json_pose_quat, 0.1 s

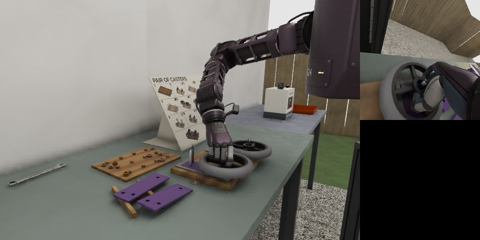R 306 -59 49, -6 -4 -100, -23 97 -3, 18, tips 13 17 91, 14 59 91, 5 38 53, -8 36 47, -19 35 43. Base. Camera 363 586 307, 10 -97 -21, -99 -10 1
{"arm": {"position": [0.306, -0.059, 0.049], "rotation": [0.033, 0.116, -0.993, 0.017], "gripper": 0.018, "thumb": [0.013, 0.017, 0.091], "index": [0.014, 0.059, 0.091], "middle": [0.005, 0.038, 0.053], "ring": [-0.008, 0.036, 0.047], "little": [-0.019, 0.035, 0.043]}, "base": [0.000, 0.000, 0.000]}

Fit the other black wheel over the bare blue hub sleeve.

{"arm": {"position": [0.305, -0.059, 0.047], "gripper": 0.004, "thumb": [0.014, 0.026, 0.088], "index": [0.016, 0.049, 0.088], "middle": [0.005, 0.038, 0.054], "ring": [-0.009, 0.036, 0.048], "little": [-0.018, 0.035, 0.043]}}
